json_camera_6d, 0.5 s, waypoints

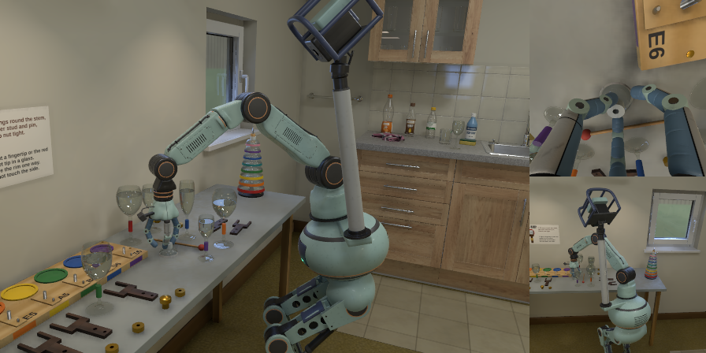R -322 215 1429, -4 97 24, -46 -23 86, 32, tips 0 -8 147, 25 14 147, -30 18 147. Base. Camera 611, 4 -97 -24
{"arm": {"position": [-0.322, 0.215, 1.429], "rotation": [-0.889, 0.077, -0.452, -0.457, -0.232, 0.859], "gripper": 0.032, "thumb": [0.000, -0.008, 0.147], "index": [0.025, 0.014, 0.147], "middle": [-0.030, 0.018, 0.147]}, "base": [0.000, 0.000, 0.000]}

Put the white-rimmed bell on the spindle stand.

{"arm": {"position": [-0.322, 0.215, 1.429], "rotation": [-0.889, 0.077, -0.452, -0.457, -0.232, 0.859], "gripper": 0.016, "thumb": [0.000, -0.006, 0.146], "index": [0.025, 0.014, 0.147], "middle": [-0.020, 0.011, 0.145]}, "base": [0.000, 0.000, 0.000]}
